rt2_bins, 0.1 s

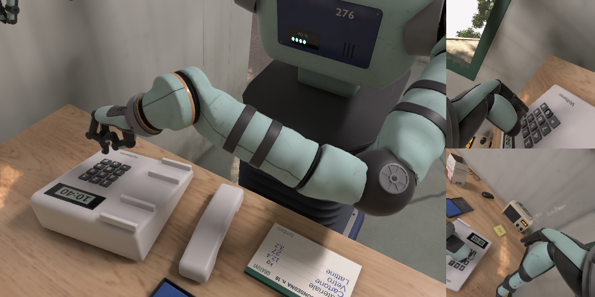R 497 -301 314, 0 0 -100, 100 0 0, 81, tips 13 -10 103, 18 89 104, 3 90 105. L 506 -225 87, 22 -27 -94, -13 94 -30, 0, tips 18 -37 68, 14 -40 105, 5 -37 63. Camera 797 179 513, -64 -38 -67, -53 85 3

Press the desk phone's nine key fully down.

0 128 128 128 128 128 128 0 128 128 128 128 128 128 128 128 128 129 125 122 128 128 128 255 128 128 128 128 128 128 128 128 128
